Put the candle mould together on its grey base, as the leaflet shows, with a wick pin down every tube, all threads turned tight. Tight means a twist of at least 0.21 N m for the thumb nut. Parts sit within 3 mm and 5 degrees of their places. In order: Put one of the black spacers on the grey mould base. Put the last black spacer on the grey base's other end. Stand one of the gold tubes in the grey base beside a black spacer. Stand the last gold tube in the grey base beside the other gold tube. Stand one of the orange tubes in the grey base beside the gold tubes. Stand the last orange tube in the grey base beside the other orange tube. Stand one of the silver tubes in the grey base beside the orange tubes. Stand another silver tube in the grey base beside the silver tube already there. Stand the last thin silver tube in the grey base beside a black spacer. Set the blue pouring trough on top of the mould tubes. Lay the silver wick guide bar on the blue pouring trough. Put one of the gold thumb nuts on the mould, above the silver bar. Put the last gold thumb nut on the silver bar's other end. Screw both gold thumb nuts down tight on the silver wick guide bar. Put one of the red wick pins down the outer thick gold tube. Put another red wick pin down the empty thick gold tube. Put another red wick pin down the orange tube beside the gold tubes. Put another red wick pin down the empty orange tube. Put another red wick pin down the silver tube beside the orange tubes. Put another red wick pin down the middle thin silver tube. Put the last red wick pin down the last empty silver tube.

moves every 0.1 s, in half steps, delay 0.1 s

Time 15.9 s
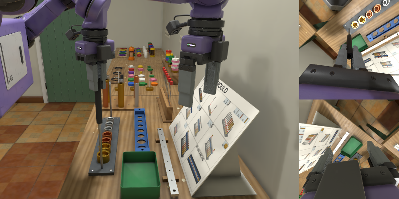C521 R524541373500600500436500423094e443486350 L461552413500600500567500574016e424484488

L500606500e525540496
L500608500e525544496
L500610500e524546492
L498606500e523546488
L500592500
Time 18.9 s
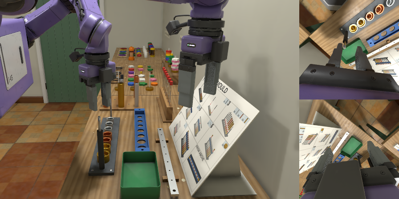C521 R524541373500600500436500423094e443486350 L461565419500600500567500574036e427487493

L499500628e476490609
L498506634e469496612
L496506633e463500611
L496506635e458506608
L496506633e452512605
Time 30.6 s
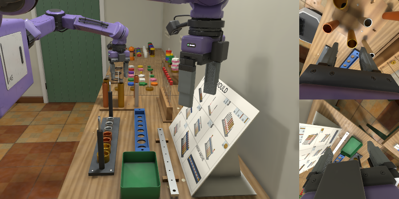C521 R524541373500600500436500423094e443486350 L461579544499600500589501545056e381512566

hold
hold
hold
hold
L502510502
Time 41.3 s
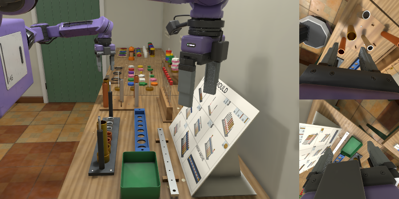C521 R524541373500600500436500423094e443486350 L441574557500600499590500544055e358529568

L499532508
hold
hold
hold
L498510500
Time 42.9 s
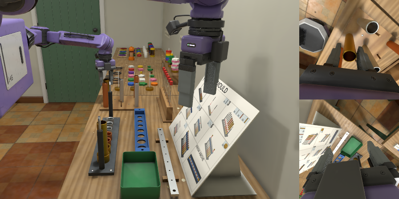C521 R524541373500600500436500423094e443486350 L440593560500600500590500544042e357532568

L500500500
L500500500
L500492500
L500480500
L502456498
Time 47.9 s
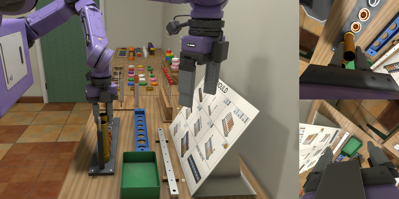C521 R524541373500600500436500423094e443486350 L459588436500600500590500544031e429490501

L500510500
L498508500
L500506500
hold
hold
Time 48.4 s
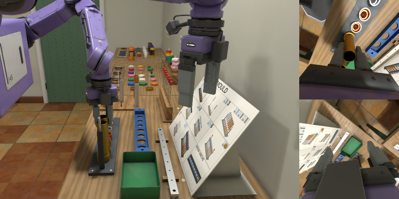C521 R523541373500600500436500423094e443486350 L459590436500600500590500544031e429491501

L500500500
hold
hold
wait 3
L500500500500500500515
hold
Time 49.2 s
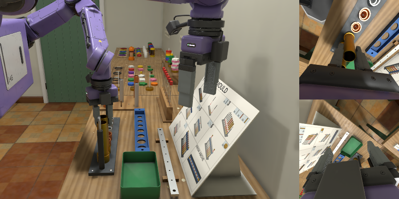C521 R524541373500600500436500423094e443486350 L459590436500600500590500544031e429491501

hold
hold
L498498500
L498486500
L500470502
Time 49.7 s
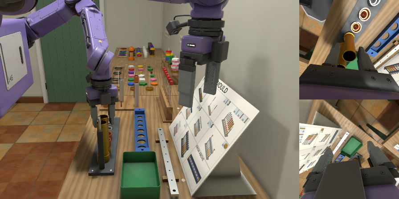C521 R524541373500600500436500423094e443486350 L459590436500600500590500544046e429491501

L498444510
L496424524
L490418555e462460562
L485426583e454466585
L483446607e447474600
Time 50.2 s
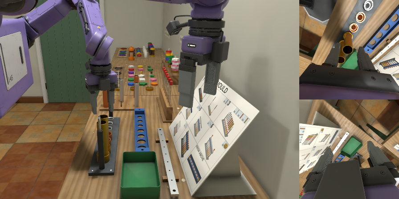C521 R524541373500600500436500423094e443486350 L458577440500600500590500544046e424484507

L481462616e443484601
L480476622e439494603
L478486622500500502503e435504600
L477492624e431512597
L477496624502500500500e428520593
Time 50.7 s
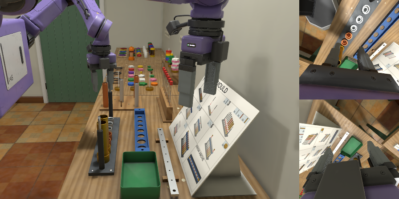C521 R524541373500600500436500423094e443486350 L454568466500600499590500544049e410481531

L479498626e423528588
L479498626e420536583
L479498626e415544578
L477498624e414550572
L477500624e413558563
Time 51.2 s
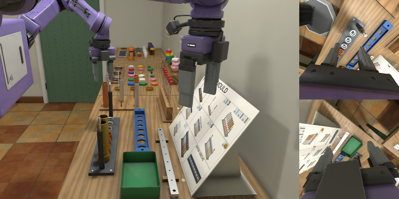C521 R524541373500600500436500423094e443486350 L449566495501600499590500544049e392488552

L477502624e415566556
L479506626e418576548
L479512624e423590541
L480524622e431606534
L479538614e441608524
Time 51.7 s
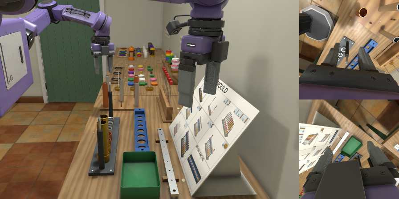C521 R524541373500600500436500423094e443486350 L445567523501600499590500544049e372505565

L483556594
L487568569
L493562539
L497546516
L499524504
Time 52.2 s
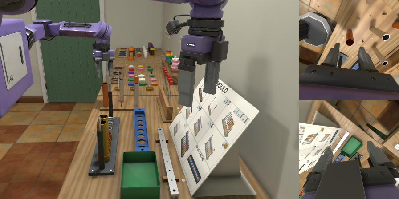C521 R524541373500600500436500423094e443486350 L442579542500600499590500544049e362524569

hold
hold
L498502500
L498510502
L498522502
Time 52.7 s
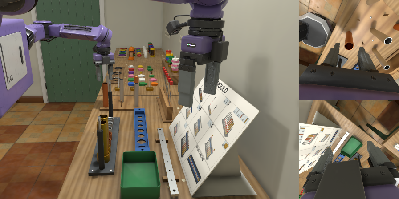C521 R524541373500600500436500423094e443486350 L441582543500600500590500544049e362525569

L498540502
L500552502500500500488
L500550502
L500538500
L500520500
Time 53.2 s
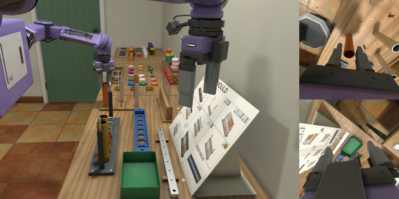C521 R524541373500600500436500423094e443486350 L441592543500600500590500544037e362525569

hold
hold
hold
L500500500500500500478
hold
hold
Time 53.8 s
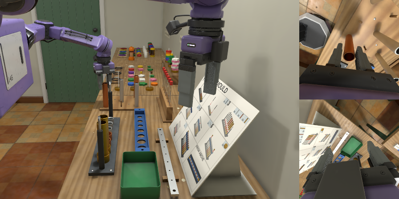C521 R524541373500600500436500423094e443486350 L441593543500600500590500544026e362525569

hold
L500492500
L500480500
L500456498
L499428496
L496416475
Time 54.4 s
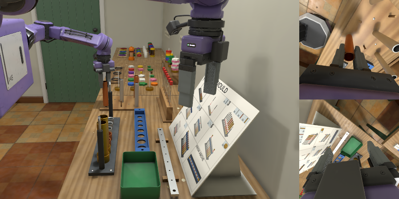C521 R524541373500600500436500423094e443486350 L441590543500600500590500544026e362525569

L491424439
L489442404
L491462384
L494478375
L497488371e572408474
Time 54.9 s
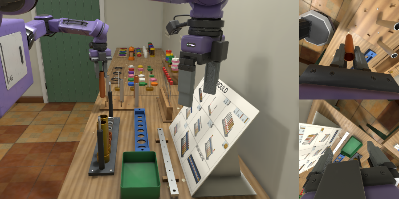C521 R524541373500600500436500423094e443486350 L440574529500600501590499544026e366516568

L503494372e584412464
L509496372e594416452
L514498370e601420439
L519498371e603430427
L525500372e603444417
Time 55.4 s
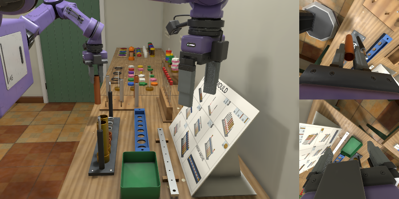C521 R524541373500600500436500423094e443486350 L440572500500600501590499544026e386495558

L531500374e600456410
L535500374e595468405
L541502375e589478400
L545506378e584490397
L551512379e578502396
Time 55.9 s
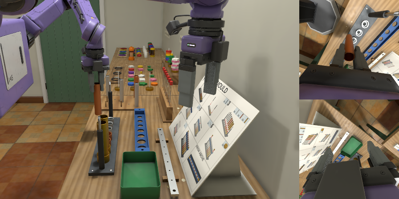C521 R524541373500600500436500423094e443486350 L447572471500600501590500544026e409484537

L550524391e568514405
L544540413e559526419
L531548441
L518546471
L506534491
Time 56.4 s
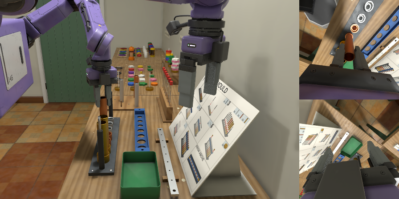C521 R524541373500600500436500423094e443486350 L457579448499600501590500544026e424487516

hold
L500506500
hold
hold
hold
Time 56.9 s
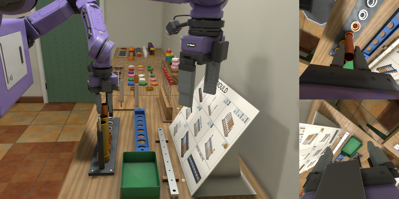C521 R524541373500600500436500423094e443486350 L458583447500600500590500544026e426489514

hold
L500504502
L500508502
L500510502
L500512502
L500512502
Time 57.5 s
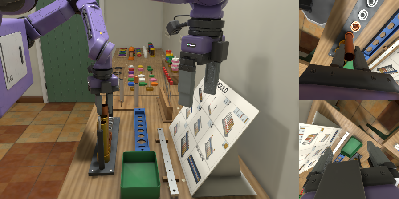C521 R524541373500600500436500423094e443486350 L458584447500600500590500544026e426490514

L500512502
L500510500
L500512500
L500512500
L500512500
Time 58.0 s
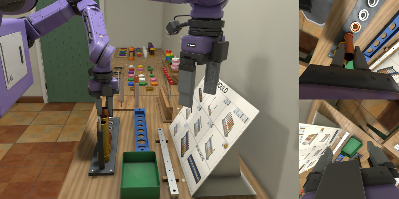C521 R524541373500600500436500423094e443486350 L458587448500600500590500544026e427491513

L500512500
L500510500
L500508500
L500506500
hold
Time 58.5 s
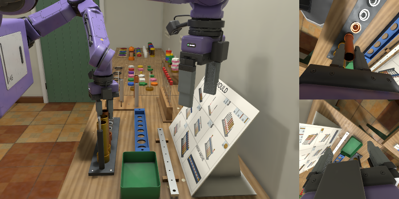C521 R524541373500600500436500423094e443486350 L458590448500600500590500544026e428492513

hold
L500500500
hold
hold
hold
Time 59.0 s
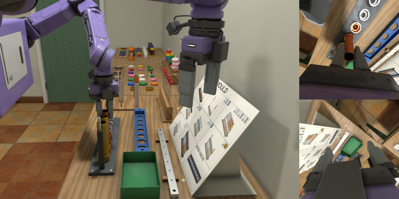C521 R524541373500600500436500423094e443486350 L458590448500600500590500544026e428492513

hold
hold
L500500500500500500515
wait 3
L498494500
L500482500
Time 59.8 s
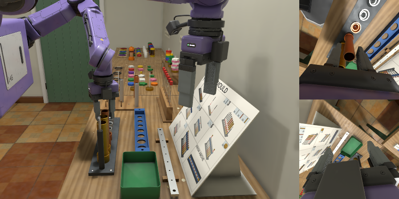C521 R524541373500600500436500423094e443486350 L458590448500600500590500544041e428492513

L501460504
L501434514
L504418535
L508420567e456474565
L513434594e452488583
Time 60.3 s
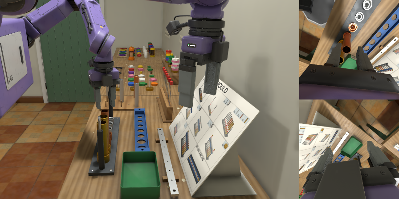C521 R524541373500600500436500423094e443486350 L459577452500600500590500544041e423486516

L516454613e449500588
L519470621500500502503e448508586
L518482625e448516582
L518488625e448520576
L517494627e449524570
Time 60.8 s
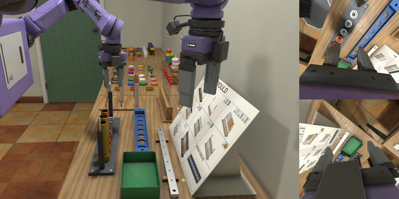C521 R524541373500600500436500423094e443486350 L463568478500600499590500544044e411486536

L519498630e450528562
L519500630e453530556
L519500628502500500503e454532551
L519498628e457532545
L519498628e463532538
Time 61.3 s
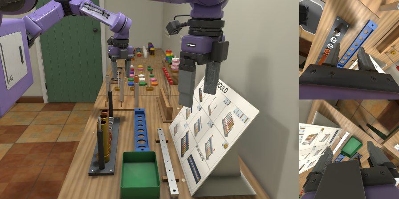C521 R524541373500600500436500423094e443486350 L467567507500600499590501544047e400493551

L519498630e466530532
L519500630e473528528
L519500630e478526522
L517500627502498500503e485524518
L517500627
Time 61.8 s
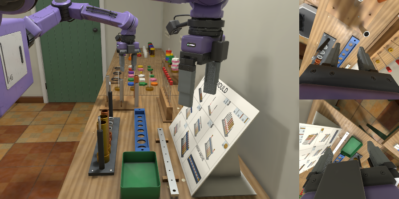C521 R524541373500600500436500423094e443485350 L472566536500600499590501544047e392500558

L520502626
L519506628
L520514626
L518526623
L516542611
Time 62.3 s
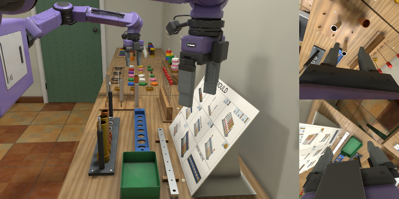C521 R524541373500600500436500423094e443485350 L476568565499600499590501544050e393504560

L512560590e529538497
L509566561
L506558532
L504540511
hold
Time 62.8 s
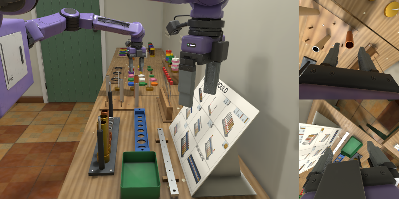C521 R524541373500600500436500423094e443486350 L479580581499600499590501544050e399511559

hold
hold
hold
L500510500
L498522500
L498542500
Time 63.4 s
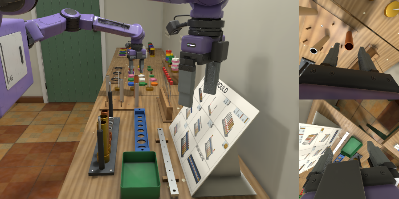C521 R524541373500600500436500423094e443486350 L479582581500600500590500544050e399512559

L498552500500500500487
L500550500
L500538500
L500520500
hold
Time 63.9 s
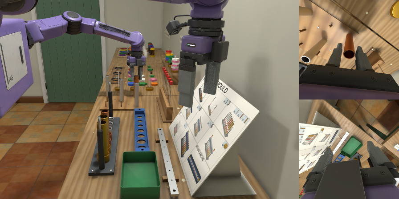C521 R524541373500600500436500423094e443486350 L479592581500600500590500544037e401515559

hold
L500500500500500500478
hold
hold
hold
